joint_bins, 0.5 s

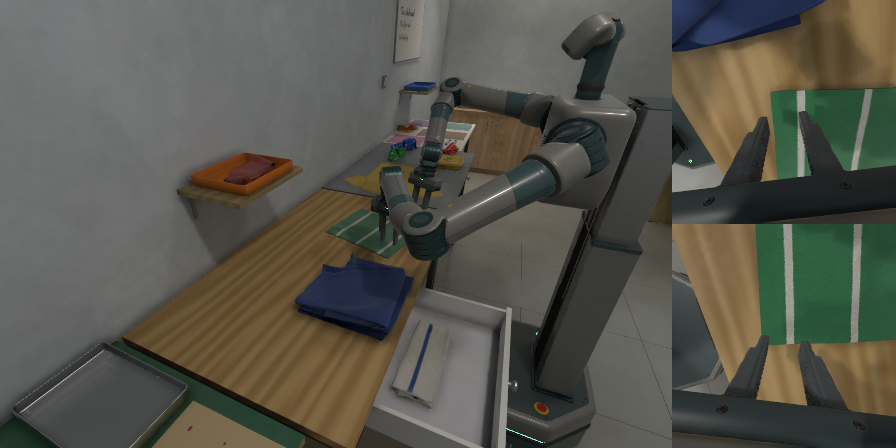R joints 99 22 -126 118 -105 52 34, 509 -63 828, 9 11 -99, 91 -41 3, 39. L joints 59 42 -70 110 71 -88 -35, 552 179 821, 1 -14 -99, 99 -14 3, 39. Torso joints 709. Base. Camera 252 1247 1479, 38 -79 -48, -90 -43 -1

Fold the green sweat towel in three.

126 129 127 132 125 126 110 78 129 126 127 127 130 128 115 78 128 128 128 128
